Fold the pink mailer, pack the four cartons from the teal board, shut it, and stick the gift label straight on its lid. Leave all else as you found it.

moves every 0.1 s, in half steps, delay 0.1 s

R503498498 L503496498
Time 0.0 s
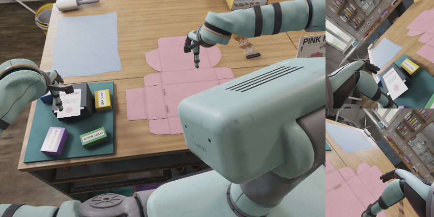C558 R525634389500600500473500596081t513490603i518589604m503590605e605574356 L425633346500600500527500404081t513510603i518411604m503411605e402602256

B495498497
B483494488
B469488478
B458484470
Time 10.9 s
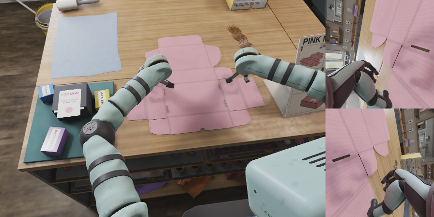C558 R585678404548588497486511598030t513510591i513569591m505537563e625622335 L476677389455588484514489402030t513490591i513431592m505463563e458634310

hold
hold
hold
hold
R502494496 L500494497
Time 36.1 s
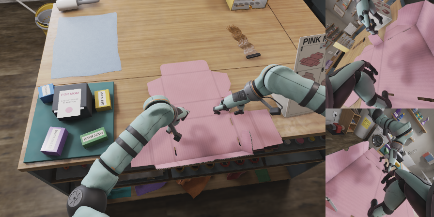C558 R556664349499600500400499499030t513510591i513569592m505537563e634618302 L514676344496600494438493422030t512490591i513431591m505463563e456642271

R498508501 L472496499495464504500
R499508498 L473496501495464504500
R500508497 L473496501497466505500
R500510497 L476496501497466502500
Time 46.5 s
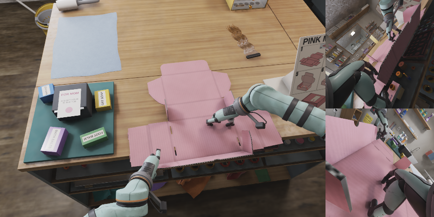C558 R554686349500600501400500500030t513510591i513569591m505537563e629630302 L497681308508596527475529407030t512490591i513431591m505463563e428644230

L513500530487504505500
Ri498508502 L499492534482504506500
Rt503498500 L496490534481504505500t501500500
L500492533488510504500
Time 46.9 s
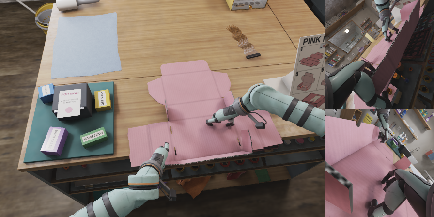C558 R554686349500600501400500500030t513510591i513569591m505537563e629630302 L501682315505598519473519406030t512490591i513431591m505463563e433646241

L503492530497516502500
L505494529500518500500
L507496528500520500500
L511496527500520500500
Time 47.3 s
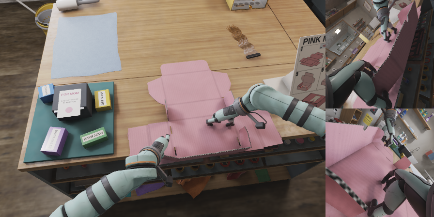C558 R554686349500600501400500500030t513510591i513569591m505537563e629629302 L501681321505599513462514408030t513490591i513431591m505463563e434642246

L515498526500520500500
L517498525500520500500
L518498524500520500500
L523500520500518500500
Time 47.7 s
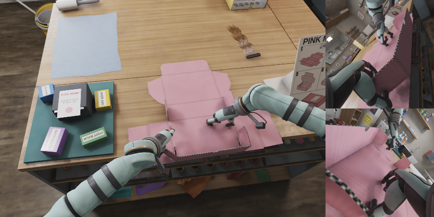C558 R554686349500600501400500500030t513510591i513569591m505537563e629629302 L504680327507599512448514415030t513490591i513431591m505463563e436641251

Rt502498500 L525500519500518500500t499500499
L527500515500520500500
L529498511502520499500
Ri498509502 L531500507502520499500
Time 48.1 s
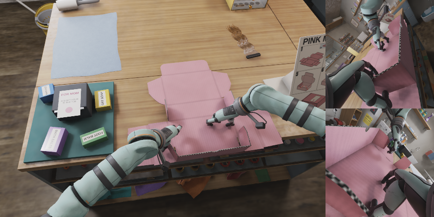C558 R554686349500600501400500500030t513510591i513569591m505537563e629629302 L510680331509599510436514424030t513490591i513431591m505463563e440641256

L532500505500520500500
L534500501500518500500
L533498500500518500500
L533500497500520500500
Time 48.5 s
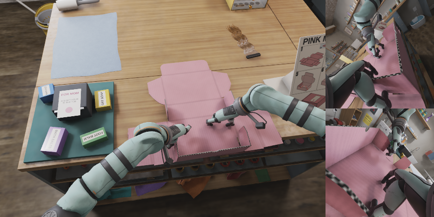C558 R554686349500600501400500500030t513510591i513569591m505537563e629629302 L516680332510599509426514434030t512490591i513431591m505463563e444642261

L533500494500520500500t501500500
Ri498507502 L533500490500518500500
Ri499507502 L531500488500518500500
L529500485499518498500t501500500
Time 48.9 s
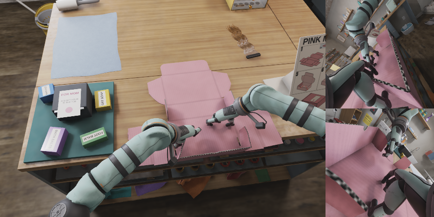C558 R554686349500600501400500500030t513510591i513570591m505537563e629629302 L524680331511599507417514446030t512490591i513431591m505463563e448643264

L526498482499520498500
L526498477500520500500
L525498473500520500500
L526498465500524500500
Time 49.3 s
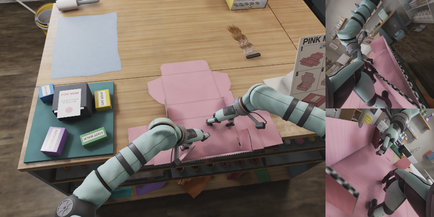C558 R554686349500600501400500500030t513510591i513570591m505537563e629629302 L530681327513599505410514459030t513490591i513431591m505463563e451644266

Ri499506502 L525500460500526500500
L516500472499518498500t501500500
L502496493
L487486523500498500500
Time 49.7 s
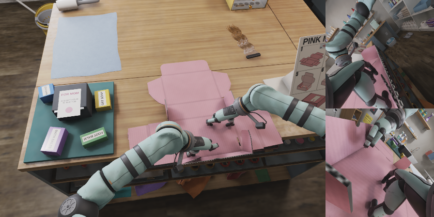C558 R554686349500600501400500500030t513510591i513570591m505537563e629629302 L535681320514599504404514475030t513490591i513431591m505463563e452645267

L475472545500492500500
L461448548498490504500
Ri499505503 L453430544497492510500
L453424547497494510500t499500500
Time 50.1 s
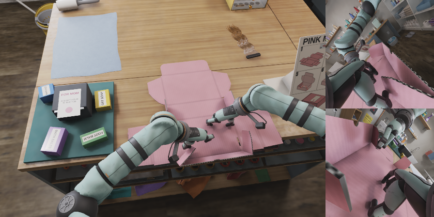C558 R554686349500600501400500500030t513510591i513570591m505537563e629629302 L530674327512599503405513471030t513490591i513431591m505463563e452640269

R500516497 L457428552499496511500
R500504497 L465456556504500512500
R502492496 L473486554513504510500
R500490497t500499500i499505502 L485496532
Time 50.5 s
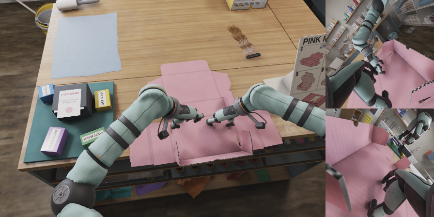C558 R554686349500600500400500500031t514509591i513569592m505537563e629629302 L520661338504600503405505468030t513490591i513431591m505463563e453629273

Rt499501500 L493496508
Rt498501500i500500499
Ri501496498 L501498494501500502500
R502496496500502500500t499501500i501495498
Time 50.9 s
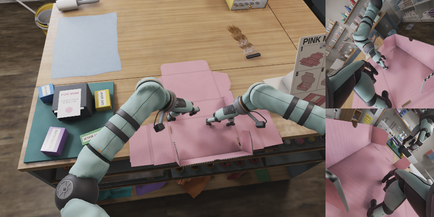C558 R554685349501600500400501500034t514509591i512574594m505537563e630628302 L517660342502600507405504470030t513490591i513431591m505463563e454629274

hold
hold
L503498498
L502498496
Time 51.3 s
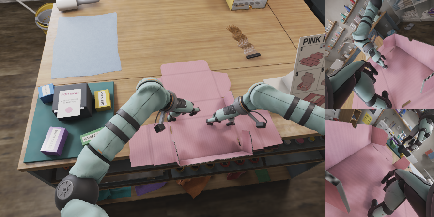C558 R554684349501600500400501501030t513510591i513569592m505537563e630628302 L517661342502600508405504470030t513490591i513431591m505463563e454629274

R500498497
hold
hold
R467498475 L487500525510502503500
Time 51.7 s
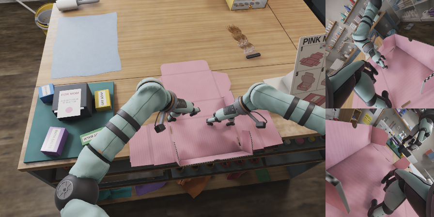C558 R554685349501600500400501501030t513510591i513569592m505537563e630628302 L518661342502600508405504470030t513490591i513431591m505463563e454629274

R433498451 L472502555519506508500
R421498445e463490508 L463506567522508508500
R425498450 L461508571525508509500
R457512468 L460512575527508509500
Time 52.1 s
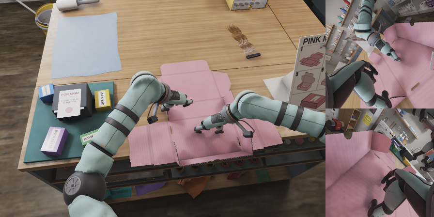C558 R541685339501600500400501501030t513510591i513569592m505537563e626627303 L511662354498598520403503475030t513490591i513431591m505463563e458629276

R487522487 L463514572527508509500
R502518496 L480508546519504505500
L495502517
hold
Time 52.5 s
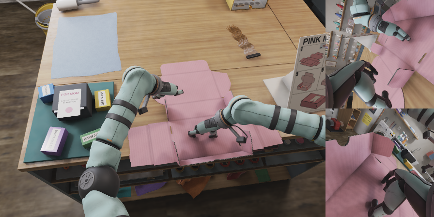C558 R537686337500600501400500501030t512511591i513569591m505537563e622627303 L505664367494594535402502480030t512490591i513431591m505463563e465631280

Rt500499500
hold
Rt501499500
L497498500
L496496501
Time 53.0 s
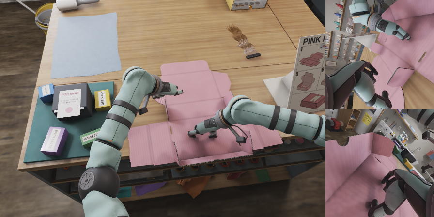C558 R537686337501600501400501501030t512510591i513569591m505537563e622627303 L504664367494593535402502479030t512490591i513431591m505463563e465631280

Rt502499500
L500498500
hold
Ri500500502
L502506499t501494500i501505500
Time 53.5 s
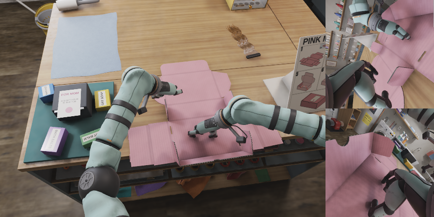C558 R537686337501600501400501501030t512510591i513569591m505537563e622627304 L504664367494593535402502479030t512490591i513431591m505463563e465631280

Ri500501502 L502522499t501489500i501511501
Rt503499500 L500532500t502488500i502512501
L499536498t501495500i500501500
L499536498t501496498i501504497m500500498
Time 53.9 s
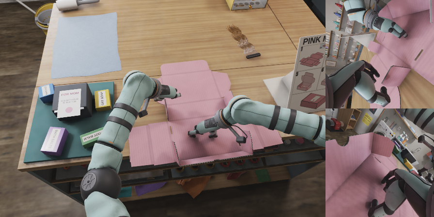C558 R537686337500600501400500501030t512510591i513568591m505537563e622627303 L504670367494593535402501479015t514480591i514441592m505463563e466633280

L502536499t500504500i500503500m500500499
L502528499t500502500m500499500
Lt500499500i500502501m500500501
L499500498
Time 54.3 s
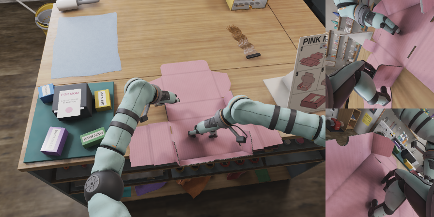C558 R537686337500600501400500501030t512510591i513568591m505537563e622627303 L504677367494593535402502479015t514481591i514444592m505463562e467637279

Lt500498500i501503499
Rt503499500i499502502 Lt500493498i501508497m500500498
Lt500499500i500502500m500500499
Lt501494498i501505498m500500498
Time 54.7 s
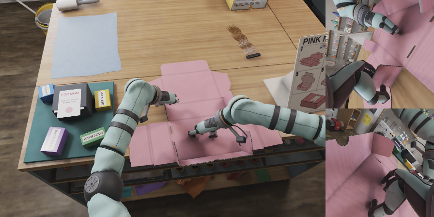C558 R537686337500600501400500501030t512510591i513568591m505537563e622627303 L504677367494593535402502479008t514476590i515448590m505463561e467637279

Rt504499500 Lt500498501i500502502m500500501
Lt500497501i500503501
Lt500503501i500503501
Li500504500m500500501
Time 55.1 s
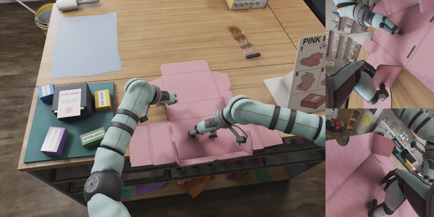C558 R537686337500600501400500501030t512510591i513568591m505537563e622627303 L504676367494593535402501479004t514474590i515451592m505463561e467637279

Ri499502503 Li501505500
hold
hold
Rt504499500i499503502 Lt501493498i501505497m500500499
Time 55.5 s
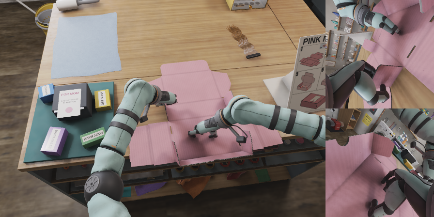C558 R537686337500600501400500500030t512510591i513568591m505537563e622627303 L504677367494593535402502479005t514477590i516455592m505463562e467637279

Lt500498500i500502500m500500501
Lt500496500
Lt500498500i500501500m500500501
Lt501491496i502507495m500500498
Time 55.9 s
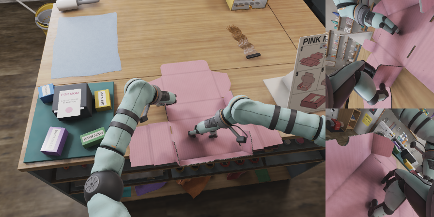C558 R537686337500600501400500500030t512510591i513568591m505537563e622627303 L504677367494593535402501479001t515474590i516458591m505463562e467637279

Rt505499500 Lt502486492i503512490m500500497
Lt502486492i503511491
Ri499504502 Lt502483492i503514491m500500497
L499494496
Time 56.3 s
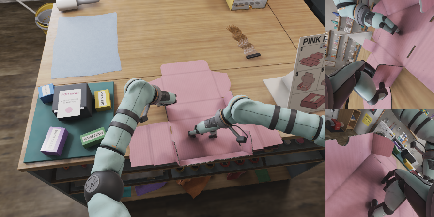C558 R537686337500600501400500500030t513510591i513568591m505537563e622627303 L504677367494593535402501479000t515472589i517460589m505463560e467637279

L500490490m500500497
L500486484i503514489
L503482478t502484490i503514488m500500497e479490493
L503480475e477490493
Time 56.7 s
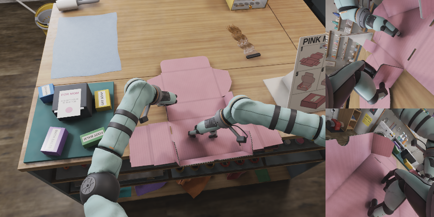C558 R537686337500600500400500500030t513510591i513569591m505537563e622627303 L505674365494593536402502479000t515471591i516460591m505462557e464637278

L505480473
Rt504498500 L505482471m500500498
L505484468
Rt502498500 L508488461
